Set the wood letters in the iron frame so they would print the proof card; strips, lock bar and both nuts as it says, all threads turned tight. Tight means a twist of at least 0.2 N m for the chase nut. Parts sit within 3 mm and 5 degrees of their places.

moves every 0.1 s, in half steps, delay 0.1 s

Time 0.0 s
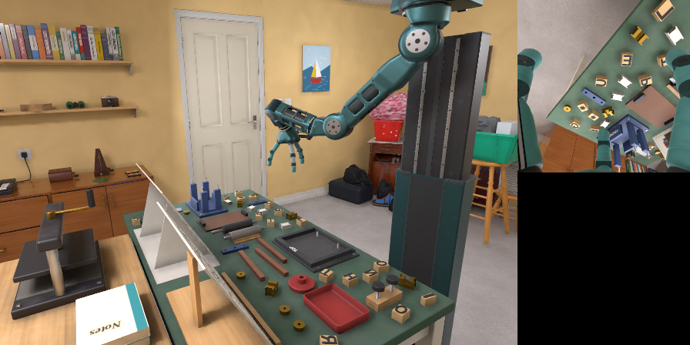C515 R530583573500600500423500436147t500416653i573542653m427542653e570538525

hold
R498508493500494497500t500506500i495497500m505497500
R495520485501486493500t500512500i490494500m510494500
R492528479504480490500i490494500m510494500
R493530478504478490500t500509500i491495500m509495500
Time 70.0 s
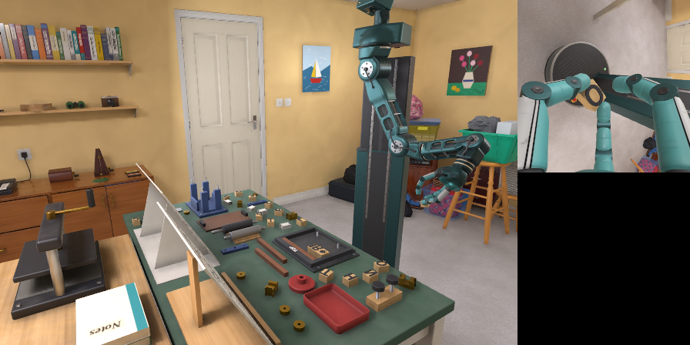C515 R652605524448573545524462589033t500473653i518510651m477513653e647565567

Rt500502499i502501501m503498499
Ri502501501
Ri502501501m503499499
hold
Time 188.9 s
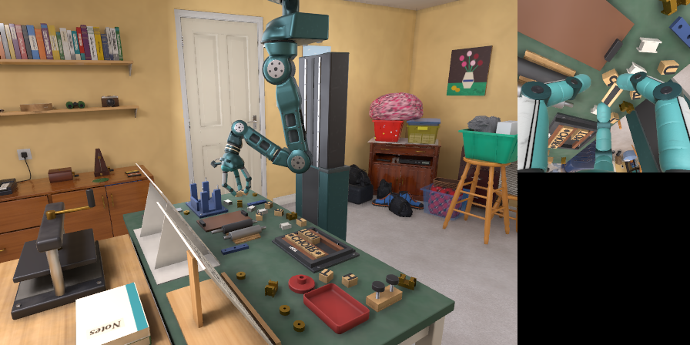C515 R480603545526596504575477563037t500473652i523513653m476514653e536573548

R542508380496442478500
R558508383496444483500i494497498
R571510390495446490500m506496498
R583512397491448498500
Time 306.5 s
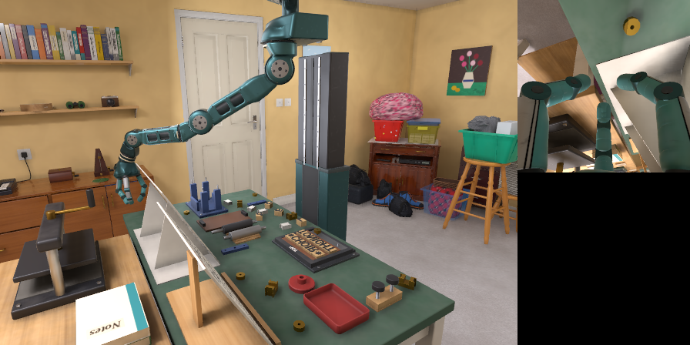C515 R377611544512597480594482471037t500473652i523513652m477514653e454543550

R550554552508508515500
R534530531506504508500
R515514513
R500502503501500501500
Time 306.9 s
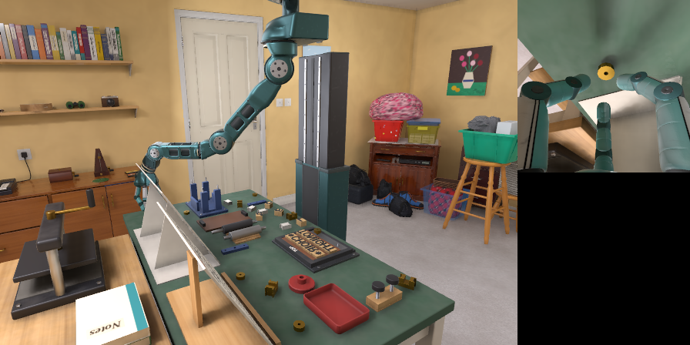C515 R385621553503599483594491466037t500473652i523513652m477514653e465554552

hold
hold
R501502499
R501516496
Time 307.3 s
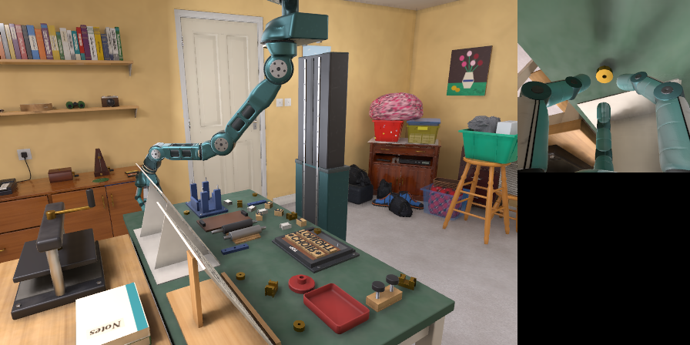C515 R385621553503599484594492466037t500473652i523513652m477514653e466555552

R501532496
R501536496
R500534497
R500526497
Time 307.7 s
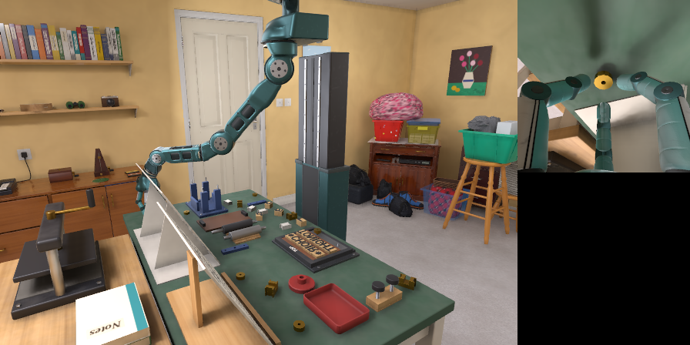C515 R385627553503599484594492466037t500473652i523513652m477514653e464553552

R500518497
hold
hold
hold
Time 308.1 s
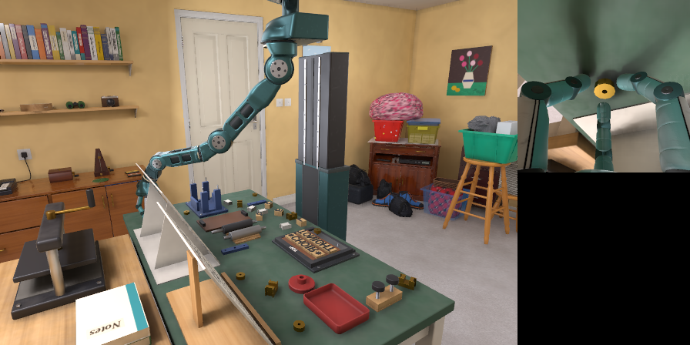C515 R385631552503599484594492466037t500473652i523513652m477514653e463553552

Rt500505500i496498500m504497500
hold
Rm504497500
Rt500505500i496498500m505497500
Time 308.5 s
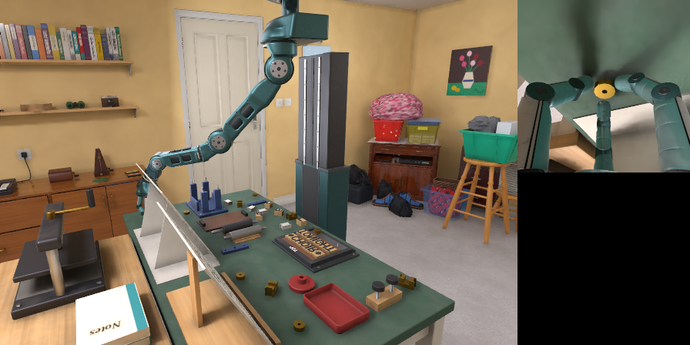C515 R385631552503599484594492466029t500477652i520512652m480512653e463553552

Rt500505500i496498500
Ri496498500m505497500
Ri498499500m505497500
Ri498499499m502499499
Rt500505498i494496497m506497497
